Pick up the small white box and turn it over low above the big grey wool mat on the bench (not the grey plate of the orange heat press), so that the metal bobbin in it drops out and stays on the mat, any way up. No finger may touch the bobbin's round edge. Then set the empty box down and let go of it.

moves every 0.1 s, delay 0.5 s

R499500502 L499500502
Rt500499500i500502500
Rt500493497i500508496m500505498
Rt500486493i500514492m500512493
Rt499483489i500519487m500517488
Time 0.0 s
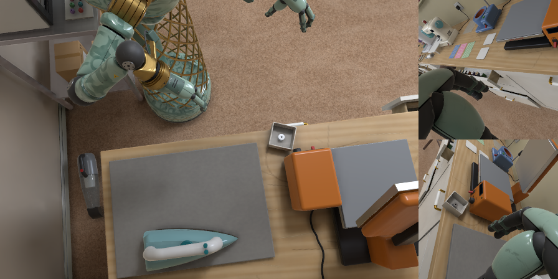C578 R484687315500600500592500460081t513490603i518589604m503590605e423680319 L548682364500600500408500540081t513510603i518411604m503411605e516633430

Rt500486489m500513490
Rt500491492i500511491m500511492
Rt500496495i500505495
hold
Rt500500499i500498501m500499501
R508504501504499498500t501504504i500493505m500494504
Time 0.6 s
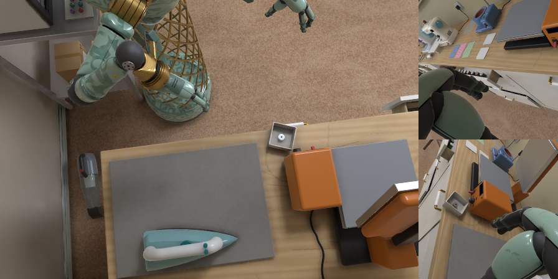C578 R484687315500600500592500460081t512478597i518600599m503600599e423680319 L548682364500600500408500540081t513510603i518411604m503411605e516633430

R522510501511497495500i500494505
R531516501516496493500t500504504i500494504m500494504
R534519500517497492500i500495504m500495504
R533521499517499491500t500502502m500496503
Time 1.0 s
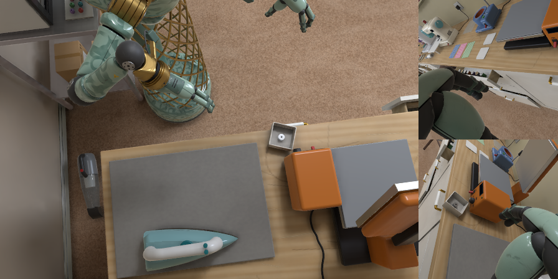C578 R484687315500600500592500460081t512469589i518610590m503610592e423680319 L548682364500600500408500540081t513510603i518411604m503411605e516633430

R532524498517501490500t500502502
R531526497516504489500t500503502
R530527496514506489500i500499500
R528528495513508488500t500503501i500496501m500498501
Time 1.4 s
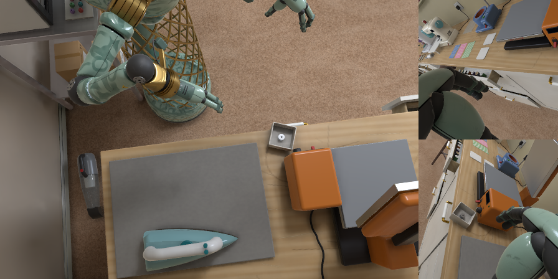C578 R493691315505599515593500463081t513473593i518604595m503605596e424679318 L548682364500600500408500540081t513510603i518411604m503411605e516633430

R526528494512510488500i500500499m500500501
R524526495510512488500t500501501i500501500m500501500
R522523496509513489500m500501500
R519520497508514490500i500501500
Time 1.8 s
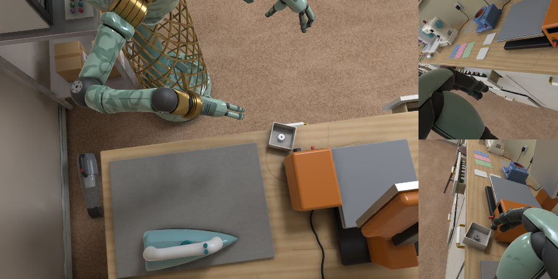C578 R508701315519590539593497462081t513476596i518600598m503601598e426678317 L548682364500600500408500540081t513510603i518411604m503411605e516633430

R517517497507515491500
R515515499506516492500
R515513500506517494500
R515511502506518495500
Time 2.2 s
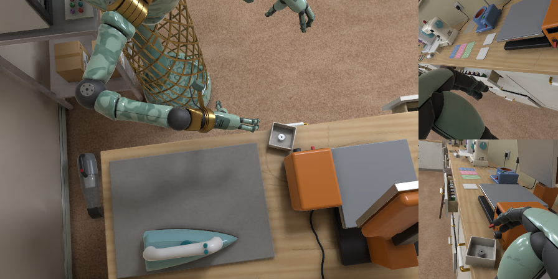C578 R521712312539577551586490449081t513479597i518599598m503601599e430676315 L548682364500600500408500540081t513510603i518411604m503411605e516632430

R515510502505518496500
R513510502505519498500
R511511502504519500500
R510511502503519501500e527502501
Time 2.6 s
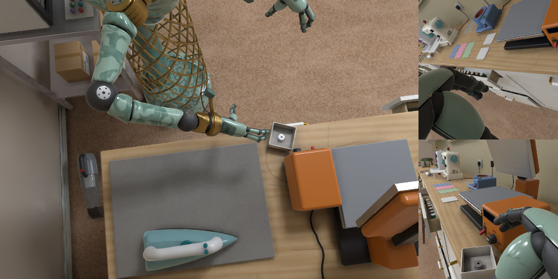C578 R530721310559564548571487431081t513479597i518600598m503601599e437675314 L548682364500600500408500540081t513510603i518411604m503411605e516632430

R509511502503519502500
R508511502503519503500
R507509502502518504500
R506507502502518504500
